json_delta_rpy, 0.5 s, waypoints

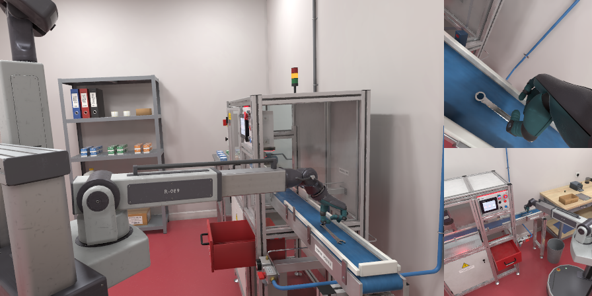R 724 -452 939, 2 -2 -100, 71 -70 3, 9, tips 17 28 104, 18 67 105, 6 36 87, -9 32 78, -18 32 71. Camera -377 -820 1397, 77 63 -13, 63 -78 -5

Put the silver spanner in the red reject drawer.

{"arm": {"position": {"x": -15.5, "y": 3.0, "z": -24.5}, "rotation": {"roll": 0.0, "pitch": -0.1, "yaw": -1.3}, "grip": 0.10, "thumb": {"thumb_x": 0.0, "thumb_y": 0.6, "thumb_z": -0.6}, "index": {"index_x": -0.7, "index_y": -0.4, "index_z": 0.2}, "middle": {"middle_x": 0.2, "middle_y": -0.2, "middle_z": -0.4}, "ring": {"ring_x": -0.1, "ring_y": -0.6, "ring_z": -0.9}, "little": {"little_x": 0.9, "little_y": 0.3, "little_z": 0.0}}}
